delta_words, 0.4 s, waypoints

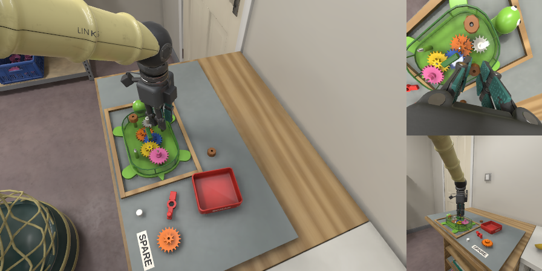R -87 512 424, 0 100 0, 46 -1 89, 21. Camera 594, 5 81 58, 100 -6 0

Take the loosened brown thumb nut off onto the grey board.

R right 0 ccw 49 close 21
